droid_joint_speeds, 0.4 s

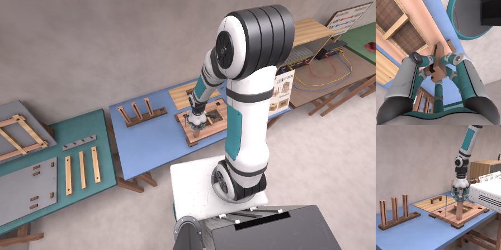R joints -7 21 136 -5 22 -94, 420 37 180, 2 -3 -100, -27 96 -4, 23, tips 0 -22 147, 19 -6 145, 8 16 145, -10 15 145, -19 -6 146. Torso joints 826. Base. Camera 6 174 937, 49 -10 -87, -19 -98 0

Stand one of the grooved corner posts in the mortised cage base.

[0.00, 0.05, -0.01, -0.01, -0.04, 0.02, 0.95, 0.000, 0.000, -0.003, 0.000, -0.003, 0.000, 0.000, 0.005, 0.003, 0.000, 0.000, 0.000, 0.000, -0.003, -0.002, 0.000, 0.000, 0.000, 0.000]
